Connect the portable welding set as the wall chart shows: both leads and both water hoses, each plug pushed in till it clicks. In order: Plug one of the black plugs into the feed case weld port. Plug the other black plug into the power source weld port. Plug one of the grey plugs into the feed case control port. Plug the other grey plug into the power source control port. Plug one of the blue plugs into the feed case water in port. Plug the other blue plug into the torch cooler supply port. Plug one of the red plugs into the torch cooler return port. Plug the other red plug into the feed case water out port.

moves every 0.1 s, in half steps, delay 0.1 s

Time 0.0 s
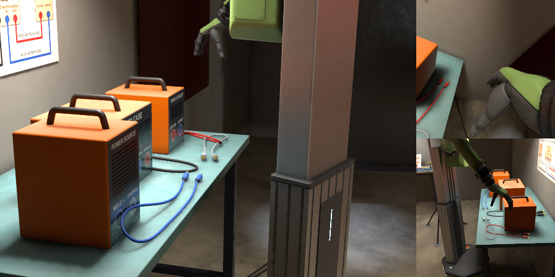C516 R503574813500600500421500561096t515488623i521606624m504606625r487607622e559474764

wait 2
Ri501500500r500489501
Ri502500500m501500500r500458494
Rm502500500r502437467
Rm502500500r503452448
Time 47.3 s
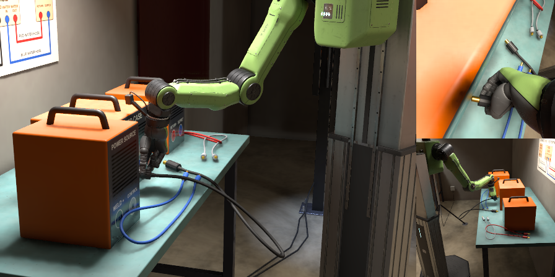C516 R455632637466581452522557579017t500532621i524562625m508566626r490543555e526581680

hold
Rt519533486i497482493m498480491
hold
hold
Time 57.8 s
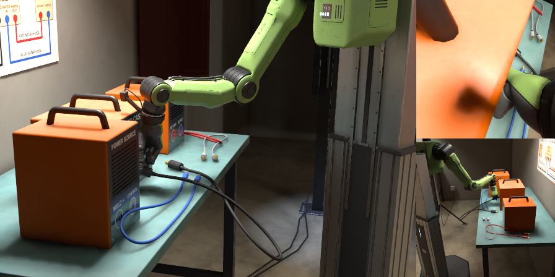C516 R452630639465581453522555580009t495536619i523553622m507567626r490543555e524580681

hold
R496500500
R491500500
hold
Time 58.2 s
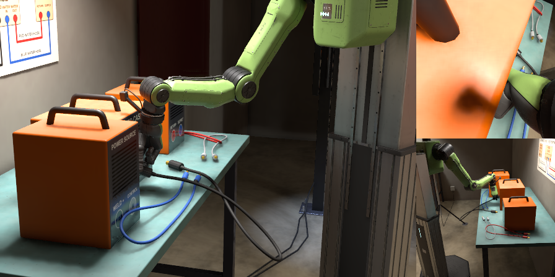C516 R451630639465582454522555580009t494536619i523553622m507567626r490543555e524579681

hold
hold
R487498501
R486498502500500500500
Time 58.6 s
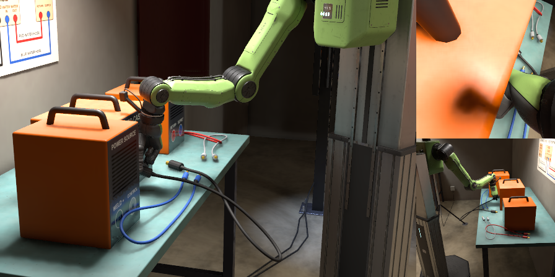C516 R451630639465582454523555580008t494536619i523552622m507567626r490543555e523579680

R485498500
R485498500
hold
hold
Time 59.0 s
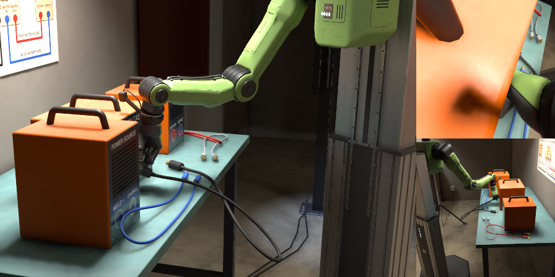C516 R451631639466582454523554581008t493537618i523552621m507567626r490543555e523579680

R481498502
R477496502501498502500t519527490i499494497
R477496502t524528490
hold
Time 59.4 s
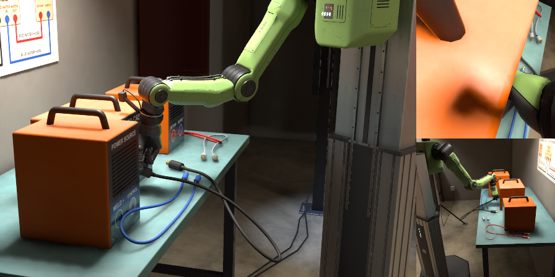C516 R451631639466583455523554581007t493537618i522551621m507567626r490543555e522578680

R477496502499500503500
hold
R478496501
R487496501
R501500497496500502500
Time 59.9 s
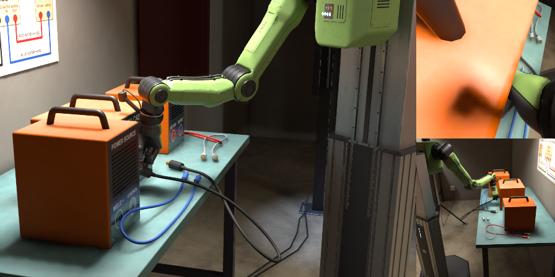C516 R451631639466582455523554581008t493536618i522552621m507567626r490543555e522578680

R517516490495500503500
R531530486492500502500
R527526487i497491496
R514508493
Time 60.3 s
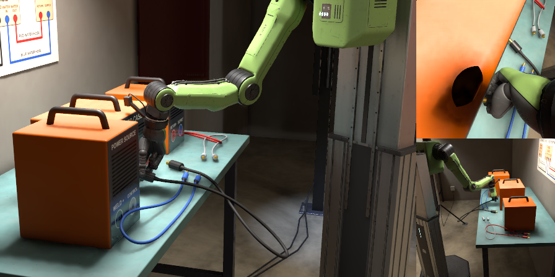C516 R455635637465580451522558579011t498535620i524555622m507567626r490543555e526581681

hold
Rt518530488i498489495
hold
hold
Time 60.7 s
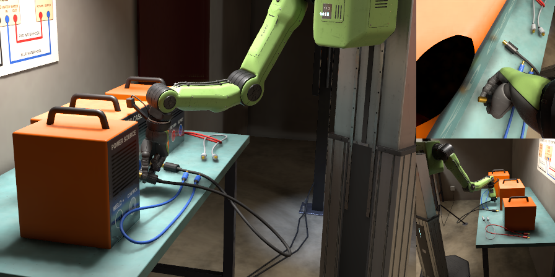C516 R455635637465580451522558579011t497535620i523555623m507567626r490543555e528582681

Rt517530488
hold
R496498500
R489496501
